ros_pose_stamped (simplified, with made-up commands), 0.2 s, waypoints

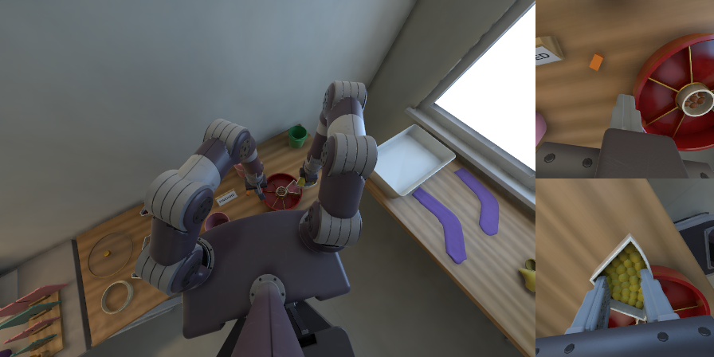R 339 -292 95, 0 0 -100, -99 16 0, 40. L 344 -41 92, 0 -1 -100, -7 -100 1, 0. Base. Camera 4 -16 910, 43 -10 -90, -23 -97 0
right_pose: {position: {x: 0.3388, y: -0.2917, z: 0.0952}, orientation: {x: -0.649, y: 0.760, z: -0.003, w: 0.001}}
right_gripper: {position: 0.0396}
left_pose: {position: {x: 0.3445, y: -0.0406, z: 0.0920}, orientation: {x: 0.999, y: -0.034, z: 0.000, w: 0.004}}
left_gripper: {position: 0.0000}
base: {forward: 0.0000, left: 0.0000, turn_left: 0.000}

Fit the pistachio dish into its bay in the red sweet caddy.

right_pose: {position: {x: 0.3045, y: -0.2398, z: 0.0948}, orientation: {x: -0.779, y: 0.627, z: -0.004, w: 0.000}}
right_gripper: {position: 0.0444}
left_pose: {position: {x: 0.3655, y: 0.0163, z: 0.0907}, orientation: {x: 0.999, y: -0.047, z: 0.000, w: -0.001}}
base: {forward: 0.0000, left: -0.0001, turn_left: 0.000}
